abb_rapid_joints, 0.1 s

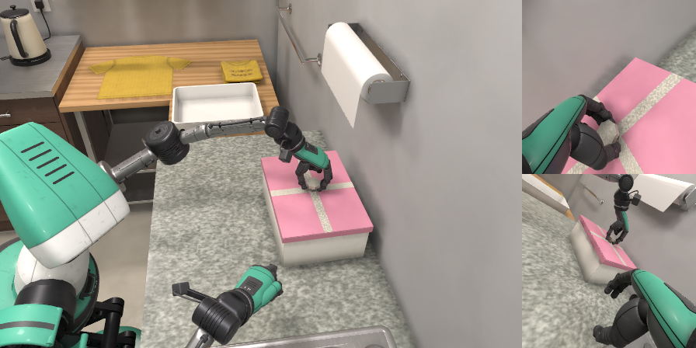R joints 125 68 -76 109 111 -55 -8, 575 -148 119, 22 27 -94, 58 74 35, 54, tips 15 12 124, 24 81 126, 7 81 125, -10 40 66, -21 39 60. L joints 138 21 -94 46 92 -76 18, 758 159 145, -1 3 -100, -99 14 1, 24, tips 15 -26 123, 23 -67 124, 6 -64 124, -10 -43 56, -22 -42 51. Torso joints 75. Base. Camera 508 -664 890, 10 76 -64, 99 -13 0
T_ROB_R: MoveAbsJ [124.5,67.6,-76.5,109.4,110.5,-54.8,-8.1], vmax, fine, tool0;
T_ROB_R: g_MoveTo 53.9;
T_ROB_R: Set_thumb [15.3,12.3,124.5];
T_ROB_R: Set_index [23.5,81.2,125.6];
T_ROB_R: Set_middle [6.6,81.1,124.9];
T_ROB_R: Set_ring [-9.6,40.3,65.8];
T_ROB_R: Set_little [-21.2,39.1,59.8];
T_ROB_L: MoveAbsJ [137.8,20.7,-94.2,46.0,91.7,-76.0,17.9], vmax, fine, tool0;
T_ROB_L: g_MoveTo 24.0;
T_ROB_L: Set_thumb [15.2,-26.4,123.4];
T_ROB_L: Set_index [22.8,-66.5,124.3];
T_ROB_L: Set_middle [6.5,-64.4,124.5];
T_ROB_L: Set_ring [-10.0,-43.2,56.0];
T_ROB_L: Set_little [-22.1,-42.2,50.9];
Set_torso [74.9];
Set_base [0.0,0.0,0.0];

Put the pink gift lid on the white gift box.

T_ROB_R: MoveAbsJ [124.6,67.6,-76.5,109.4,110.5,-54.8,-8.1], vmax, fine, tool0;
T_ROB_R: Set_thumb [15.2,11.7,124.0];
T_ROB_R: Set_index [24.0,80.6,125.6];
T_ROB_R: Set_middle [6.6,80.5,124.9];
T_ROB_R: Set_ring [-9.7,40.7,65.0];
T_ROB_R: Set_little [-21.6,39.6,59.2];
T_ROB_L: MoveAbsJ [137.7,20.9,-94.2,46.2,91.8,-75.9,18.1], vmax, fine, tool0;
T_ROB_L: g_MoveTo 9.1;
T_ROB_L: Set_thumb [17.7,-49.8,116.2];
T_ROB_L: Set_index [21.0,-51.7,119.6];
T_ROB_L: Set_middle [6.4,-56.4,122.3];
T_ROB_L: Set_ring [-10.3,-42.6,55.9];
T_ROB_L: Set_little [-21.7,-42.2,50.8];
Set_base [0.0,-0.1,0.0];
